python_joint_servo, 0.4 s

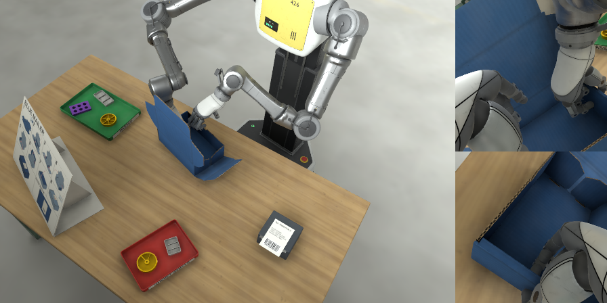R joints 50 48 -69 103 70 -63 -20, 574 -180 829, -4 -34 -94, 13 93 -34, 4, tips 17 35 121, 19 62 120, 7 49 68, -11 47 60. L joints 30 12 -52 117 5 -94 56, 535 -47 942, 1 -13 -99, -97 22 -3, 88, tips 8 16 131, 18 -117 132, 5 -59 105, -13 -62 111. Torso joints 798. Base. Camera 1223 614 2052, -47 -36 -81, -65 76 4
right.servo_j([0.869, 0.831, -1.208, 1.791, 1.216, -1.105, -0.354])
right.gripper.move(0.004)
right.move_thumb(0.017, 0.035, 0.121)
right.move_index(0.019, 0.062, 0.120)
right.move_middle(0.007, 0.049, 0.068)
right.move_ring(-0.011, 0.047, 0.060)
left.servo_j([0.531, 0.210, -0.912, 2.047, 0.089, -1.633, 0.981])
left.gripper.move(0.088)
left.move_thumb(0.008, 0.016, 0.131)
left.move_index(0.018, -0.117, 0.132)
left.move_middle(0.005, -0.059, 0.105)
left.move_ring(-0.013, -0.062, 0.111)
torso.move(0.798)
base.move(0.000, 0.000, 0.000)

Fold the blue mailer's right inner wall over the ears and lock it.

right.servo_j([0.866, 0.829, -1.208, 1.786, 1.214, -1.100, -0.355])
right.gripper.move(0.000)
right.move_thumb(0.018, 0.048, 0.117)
right.move_index(0.020, 0.057, 0.118)
right.move_middle(0.007, 0.048, 0.067)
right.move_ring(-0.011, 0.046, 0.061)
left.servo_j([0.532, 0.210, -0.912, 2.046, 0.090, -1.633, 0.980])
left.gripper.move(0.074)
left.move_thumb(0.009, 0.010, 0.133)
left.move_index(0.017, -0.112, 0.134)
left.move_middle(0.006, -0.047, 0.080)
left.move_ring(-0.011, -0.043, 0.072)
